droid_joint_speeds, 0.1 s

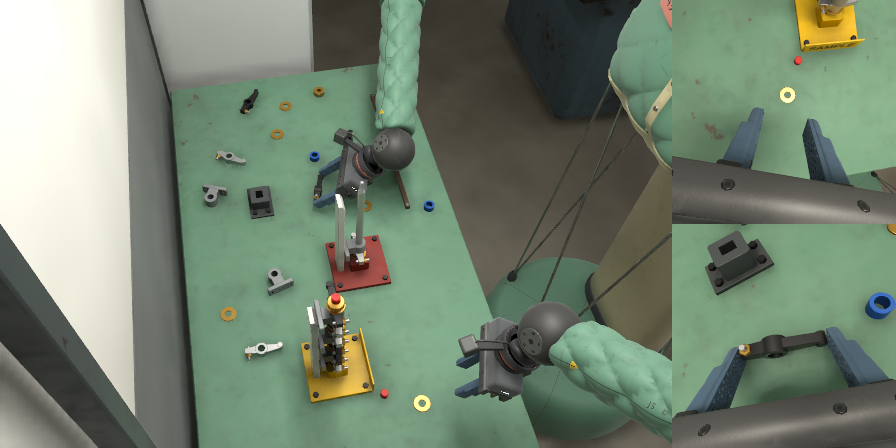R joints 52 45 -95 111 4 -78 -75, 695 -204 783, 68 -22 -70, -31 -95 0, 81. L joints 93 75 -127 133 43 -48 -125, 565 348 941, 40 -15 -90, -34 -94 1, 40. Torso joints 819. Base. Camera 856 728 1981, -12 -56 -82, -98 20 0

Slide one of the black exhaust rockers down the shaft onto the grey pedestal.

[0.00, 0.00, -0.01, -0.01, 0.02, 0.00, -0.03, 0.13, 0.00, 0.00, 0.00, 0.00, 0.00, 0.00, 0.00, 0.64, 0.000, 0.000, 0.000, 0.00]
